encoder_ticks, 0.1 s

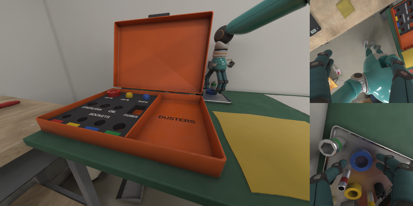R joints 71 104 -85 79 111 -70 -159, 356 -638 931, -1 -1 -100, -84 55 0, 67, tips 0 -43 145, 12 41 146, -12 41 147. L joints -5 147 57 84 -32 113 -47, 290 234 1352, 0 0 -100, 0 -100 0, 126, tips 0 75 145, 12 -74 147, -12 -74 147. Torso joints 480. Base. Head -43 23. Camera 176 -63 1070, 67 -63 -39, -68 -73 0
2853,3233,1075,2951,3307,1254,237,67,0,-43,145,12,41,146,-12,41,147,1992,3715,2691,3008,1682,3335,1510,126,0,75,145,12,-74,147,-12,-74,147,480,0,0,2048,1559,2309

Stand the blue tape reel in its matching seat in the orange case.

2848,3230,1073,2951,3307,1262,237,67,0,-43,145,12,42,147,-12,42,147,1992,3715,2691,3008,1682,3335,1510,126,0,75,145,12,-74,147,-12,-74,147,480,0,0,2048,1560,2309
